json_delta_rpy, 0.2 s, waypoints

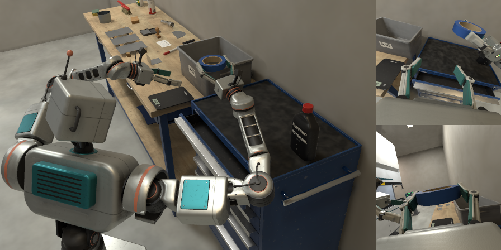R 694 -333 1272, 66 68 32, 72 -70 1, 110. L 639 -171 1209, 66 -60 -45, -67 -74 0, 99. Camera -639 -810 1943, 75 34 -57, 37 -93 -8

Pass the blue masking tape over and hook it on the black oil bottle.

{"right": {"position": {"x": -26.4, "y": -109.6, "z": -12.4}, "rotation": {"roll": 0.0, "pitch": 0.1, "yaw": -8.4}, "grip": 0.69}, "left": {"position": {"x": -22.2, "y": -11.9, "z": -79.1}, "rotation": {"roll": 3.0, "pitch": 3.5, "yaw": -1.8}, "grip": 0.16}}
